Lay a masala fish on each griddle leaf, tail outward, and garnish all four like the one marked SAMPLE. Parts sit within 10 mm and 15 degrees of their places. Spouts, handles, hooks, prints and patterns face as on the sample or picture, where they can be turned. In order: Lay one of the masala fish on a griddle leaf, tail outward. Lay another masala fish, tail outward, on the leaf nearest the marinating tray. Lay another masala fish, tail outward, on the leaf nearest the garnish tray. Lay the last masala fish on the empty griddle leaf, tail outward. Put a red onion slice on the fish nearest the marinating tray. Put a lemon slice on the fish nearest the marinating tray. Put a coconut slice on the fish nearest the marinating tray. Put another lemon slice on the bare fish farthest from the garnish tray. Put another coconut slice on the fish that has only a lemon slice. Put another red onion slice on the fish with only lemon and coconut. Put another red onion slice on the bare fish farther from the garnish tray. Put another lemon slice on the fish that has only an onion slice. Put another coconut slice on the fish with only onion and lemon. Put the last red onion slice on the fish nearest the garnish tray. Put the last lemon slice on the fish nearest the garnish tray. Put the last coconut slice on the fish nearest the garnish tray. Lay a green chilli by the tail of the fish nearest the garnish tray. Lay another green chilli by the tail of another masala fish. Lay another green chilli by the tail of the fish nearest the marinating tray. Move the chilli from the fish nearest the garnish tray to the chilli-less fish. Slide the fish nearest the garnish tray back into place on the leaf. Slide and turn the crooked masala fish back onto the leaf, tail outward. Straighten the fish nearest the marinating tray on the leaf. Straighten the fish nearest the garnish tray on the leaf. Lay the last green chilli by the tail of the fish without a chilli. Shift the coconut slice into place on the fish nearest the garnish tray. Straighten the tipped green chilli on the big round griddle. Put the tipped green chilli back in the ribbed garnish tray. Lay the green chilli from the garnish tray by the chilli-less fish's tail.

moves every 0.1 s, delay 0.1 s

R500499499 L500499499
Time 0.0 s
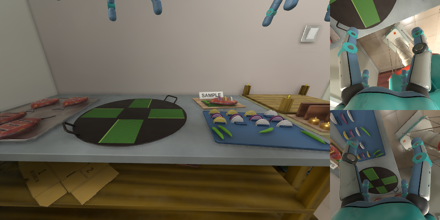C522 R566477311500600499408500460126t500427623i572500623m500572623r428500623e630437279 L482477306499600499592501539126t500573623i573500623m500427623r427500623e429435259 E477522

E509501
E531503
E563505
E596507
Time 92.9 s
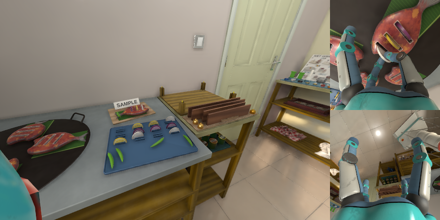C527 R610475205500600499423500564126t500427623i572500623m500572623r428500623e614443136 L352567313500600500401500484000t500507622i576500621m500494623r425500622e367505243 E540527

L500504500
L500505500
L500505499
L500505500
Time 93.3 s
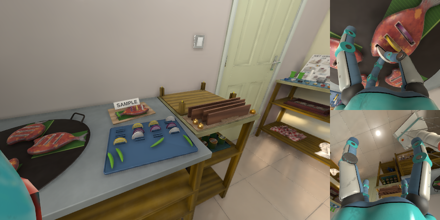C527 R610475205500600499423500564126t500427623i572500623m500572623r428500623e614443136 L352570313500600500401500484000t500507622i576500621m500494623r425500622e367506244 E540527

L500505500
hold
hold
L500499500
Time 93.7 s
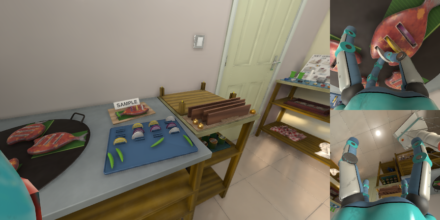C527 R610475205500600499423500564126t500427623i572500623m500572623r428500623e614443136 L352572313500600500401500484000t500507622i576500621m500494623r425500622e368507244 E540527

hold
Lm500510494
Lt500497498m500505497
L500498500t500501500m500499500
L500497500t500502500m500498500
Lt500503500m500497500
L500491500t500504500m500496500
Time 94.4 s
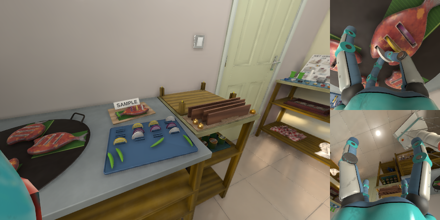C527 R610475205500600499423500564126t500427623i572500623m500572623r428500623e614443136 L352571313500600500401500484004t500509623i576500621m500492623r425500622e368507244 E540527

L500482500t500507500i508500496m500493500r492500496
L511479506500503500500i511500494r488500494
L527481515500508500500i515500491r488500493
L541487524500513500500i511500493r490500493
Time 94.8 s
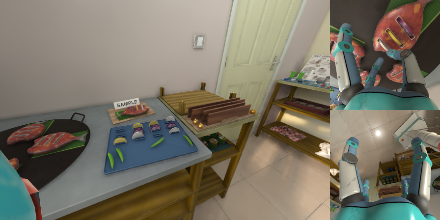C527 R610475205500600499423500564126t500427623i572500623m500572623r428500623e614443137 L356564315500600500401500487016t500515622i583500618m500486623r416500618e367505244 E540527

L551495529500516500500t500501501i508500494r494500495
L556499531500518500500i506500496
L556499531500518500500i505500496r494500495
L556499531500518500500i504500497e507511541
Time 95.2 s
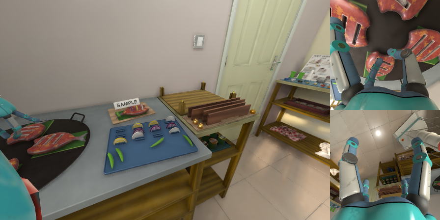C527 R610475205500600499423500564126t500427623i572500623m500572623r428500623e614443136 L382563329500600500401500516019t500517623i595500610m500484623r412500616e366506259 E540527

L557499530500518499500r495500496
L558499527500517499500i502500498
L559498524500517500500
L560498522500518500500r496500497
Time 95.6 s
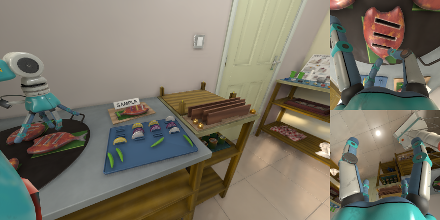C527 R610475205500600499423500564126t500427623i572500623m500572623r428500623e614443136 L404562340500600500408500539019t500517623i595500610m500484623r410500614e370510274 E540527

L560499520500518500500r498500498
L561499517500517499500r497500497
L562499514500517499500r496500496e533512539
L563498512500518500500r495500496e538513537
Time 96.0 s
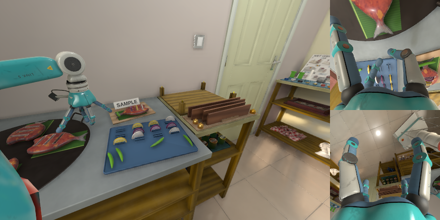C527 R610475205500600499423500564126t500427623i572500623m500572623r428500623e614443136 L431562348500600500422500562019t500517623i595500610m500484623r408500612e380512294 E540527

L563498510500518500500e541512535
L563499509500517499500e543509533
L564499508500517499500e542499534
L564498508501518499500e545497532
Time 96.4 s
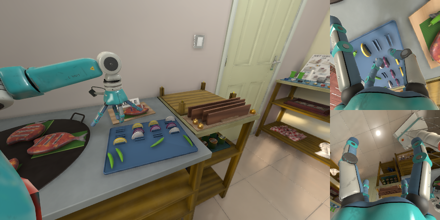C527 R610476205500600499423500564126t500427623i572500623m500572623r428500623e613443136 L463563353499600499444500583019t500517623i595500610m500484623r404500608e403517314 E540527

L563498508501517499500
L556501506500515500500
L546505505500513500500
L530508503500510499500
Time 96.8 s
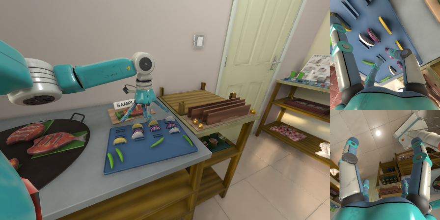C527 R610476205500600499423500564126t500427623i572500623m500572623r428500623e613443136 L486563356499600500463500593019t500517623i595500610m500484623r404500609e420517322 E540527

L514510501500506499500
L504507500500503499500
hold
hold
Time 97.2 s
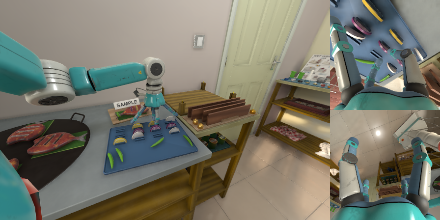C527 R610476205500600499423500564126t500427623i572500623m500572623r428500623e613443136 L492567357500600500471500596019t500517623i595500610m500484623r404500609e428518323 E540527

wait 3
L499499499
hold
hold
L500507500t500498500i502500498m500501501
L500516500t500494500m500504501
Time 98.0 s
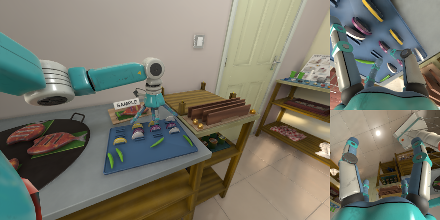C527 R610476205500600499423500564126t500427623i572500623m500572623r428500623e613443136 L492568357500600500471500596019t500517623i595500610m500484623r404500609e427518323 E540527

L500517500m500505500
L500513499t500494500m500506500
L500507499t500494499i502500498m500507499
Lt500494500
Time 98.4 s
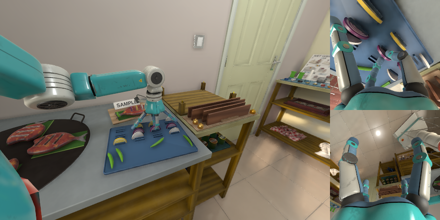C527 R610476205500600499423500564126t500427623i572500623m500572623r428500623e613443136 L492575356500600500471500596008t500510624i594500610m500489624r404500609e428520322 E540527

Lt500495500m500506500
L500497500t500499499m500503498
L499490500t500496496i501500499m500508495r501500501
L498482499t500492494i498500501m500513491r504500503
